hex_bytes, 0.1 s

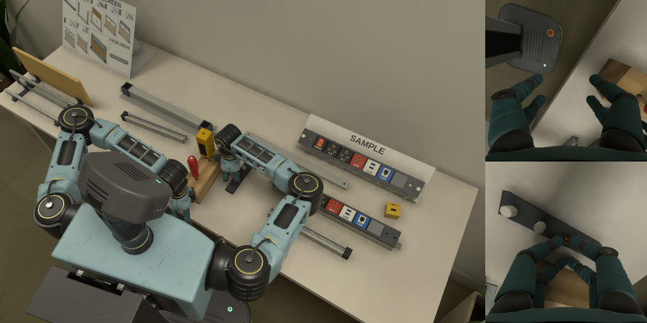R -72 1149 686, 0 100 0, -4 0 -100, 6, tips 19 -11 131, 19 11 131, -19 8 131, -19 -6 131. L -217 1093 522, 0 100 0, 3 0 100, 66, tips 19 41 131, 19 -41 131, -19 -41 131, -19 41 131. Base. Camera 1902, -3 84 54, 100 3 0

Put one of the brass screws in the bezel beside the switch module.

7FD8007A9800800800FFF80080080080080080080080080080080080080080080080080080067D800800800800800800800800800800800800800800800
